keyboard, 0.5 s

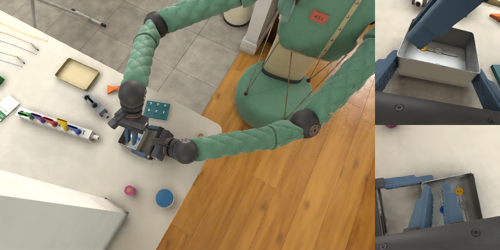R -220 872 284, -17 87 -47, -93 2 38, 15. L -190 913 301, -84 42 35, 38 0 92, 100. Camera 937, -1 93 37, 100 1 0

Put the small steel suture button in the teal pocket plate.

R> d2 f28 s1 L> x4
